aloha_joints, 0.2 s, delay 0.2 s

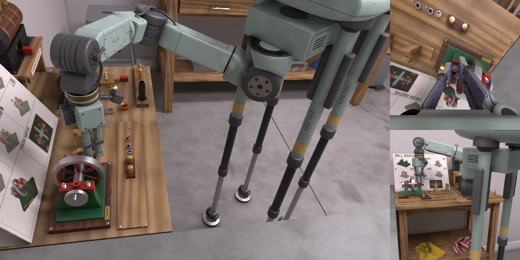R joints 61 104 -77 95 -75 102 -134, 726 -103 117, 0 0 -100, 15 99 0, 14. Torso joints 591. Base. Camera 955 425 666, -56 -51 -65, -73 68 9
[1.062, 1.808, -1.340, 1.656, -1.311, 1.775, -2.342, 0.11, 0.591, 0.000, 0.000, 0.000]

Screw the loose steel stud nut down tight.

[1.064, 1.833, -1.358, 1.653, -1.290, 1.756, -2.107, 0.24, 0.590, 0.000, 0.000, 0.000]
